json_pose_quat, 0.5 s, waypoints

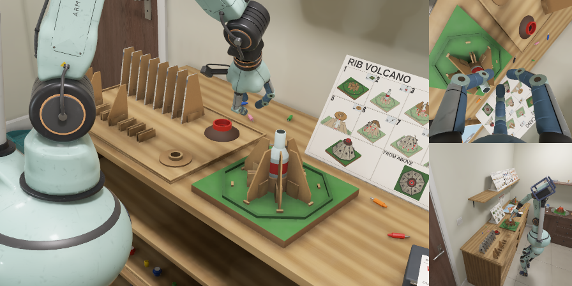R 393 -100 1043, 39 28 -88, 88 15 44, 27, tips 0 -22 147, 18 11 146, -19 11 146. Base. Camera -452 -856 1567, 61 63 -49, 73 -69 3
{"arm": {"position": [0.393, -0.100, 1.043], "rotation": [0.067, 0.606, 0.756, 0.240], "gripper": 0.027, "thumb": [0.000, -0.022, 0.147], "index": [0.018, 0.011, 0.146], "middle": [-0.019, 0.011, 0.146]}, "base": [0.000, 0.000, 0.000]}

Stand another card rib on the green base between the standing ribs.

{"arm": {"position": [0.389, -0.001, 1.056], "rotation": [0.188, 0.219, 0.943, 0.167], "thumb": [0.000, -0.022, 0.146], "index": [0.018, 0.010, 0.147], "middle": [-0.019, 0.011, 0.147]}}
